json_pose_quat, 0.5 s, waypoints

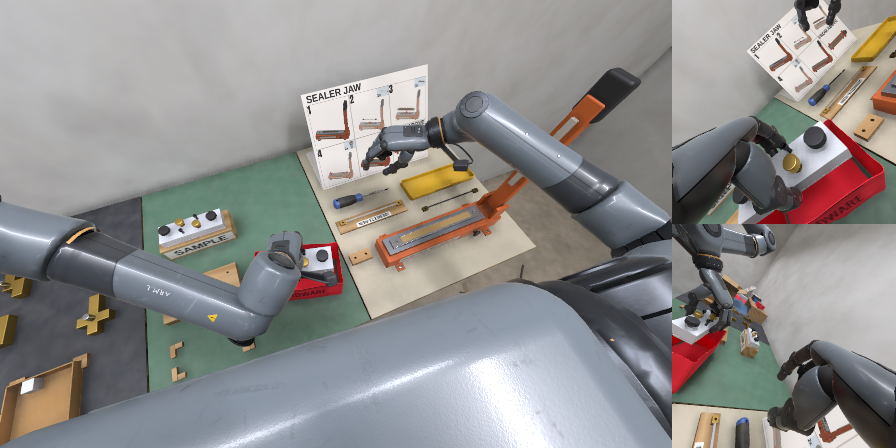R 503 -241 235, 16 37 -92, 36 84 40, 24, tips 16 19 123, 26 73 125, 6 44 75, -13 40 67. L 350 8 154, 0 0 -100, -99 15 0, 51, tips 16 -13 123, 27 -80 125, 6 -80 124, -13 -42 57. Base. Camera 114 -19 715, 48 -14 -87, -28 -96 0
{"right": {"position": [0.503, -0.241, 0.235], "rotation": [0.040, 0.194, 0.959, 0.202], "gripper": 0.024, "thumb": [0.016, 0.019, 0.123], "index": [0.026, 0.073, 0.125], "middle": [0.006, 0.044, 0.075], "ring": [-0.013, 0.040, 0.067]}, "left": {"position": [0.350, 0.008, 0.154], "rotation": [0.003, 0.652, -0.758, 0.000], "gripper": 0.051, "thumb": [0.016, -0.013, 0.123], "index": [0.027, -0.080, 0.125], "middle": [0.006, -0.080, 0.124], "ring": [-0.013, -0.042, 0.057]}, "base": [0.000, 0.000, 0.000]}

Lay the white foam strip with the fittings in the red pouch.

{"right": {"position": [0.503, -0.240, 0.236], "gripper": 0.023, "thumb": [0.016, 0.019, 0.124], "index": [0.026, 0.074, 0.125]}, "left": {"position": [0.351, 0.008, 0.134], "rotation": [0.006, 0.649, -0.761, 0.012], "gripper": 0.036, "thumb": [0.019, -0.032, 0.120], "index": [0.026, -0.070, 0.124], "middle": [0.006, -0.071, 0.123], "ring": [-0.013, -0.043, 0.057]}}
